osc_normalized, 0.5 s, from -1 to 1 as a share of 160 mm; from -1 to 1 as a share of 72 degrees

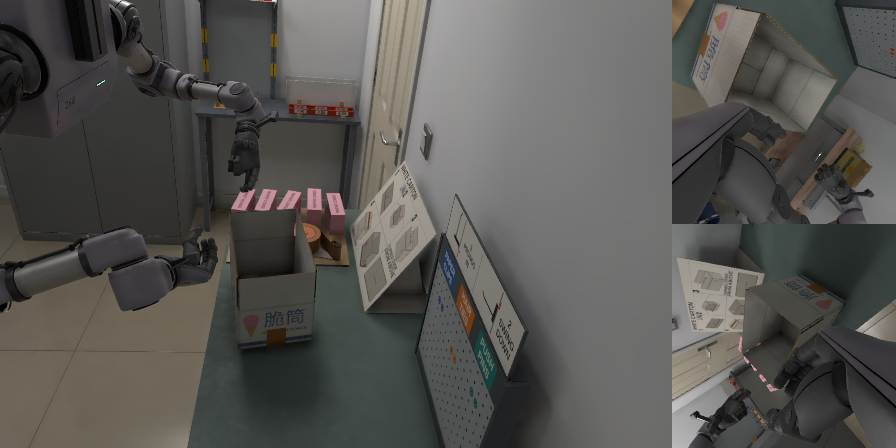R 346 -132 1202, -8 97 22, 36 23 -90, 22, tips 15 28 125, 22 65 125, 5 66 125, -12 66 122, -32 67 109. L 345 189 1209, -6 -97 23, -25 24 94, 96, tips 15 12 123, 26 -106 124, 5 -107 125, -11 -40 67, -27 -37 59. Base. Camera 638 -970 1803, -3 84 -53, 99 9 8

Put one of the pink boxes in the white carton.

[0.000, 0.000, 0.000, 0.000, 0.000, 0.000, 0.53, 0.000, 0.000, 0.000, 0.000, 0.000, 0.000, 0.000, 0.000, 0.000, 0.000, 0.000, 0.000, 0.000, 0.000, 0.000, 0.000, 0.000, 0.000, 0.000, 0.000, 0.000, -1.00, 0.000, 0.000, 0.000, 0.000, 0.000, 0.000, 0.000, 0.000, 0.000, 0.000, 0.000, 0.000, 0.000, 0.000, 0.000, -0.586, 0.767, -0.233]
